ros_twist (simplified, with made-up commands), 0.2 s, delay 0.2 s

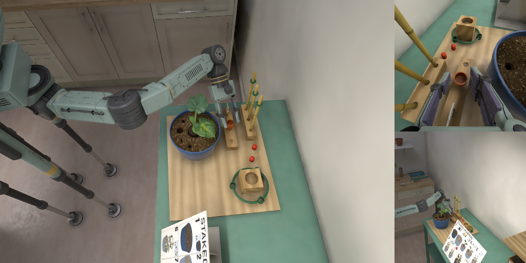R 853 -185 88, 8 -70 -71, -99 -12 0, 42. Base. Camera 637 -648 881, 9 49 -87, 97 -25 -4

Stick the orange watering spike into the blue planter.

twist: {linear: {x: 0.000, y: 0.000, z: 0.000}, angular: {x: 0.00, y: 0.00, z: 0.00}}
gripper: {position: 0.018}
cmd_vel: {linear: {x: 0.000, y: 0.000}, angular: {z: 0.00}}
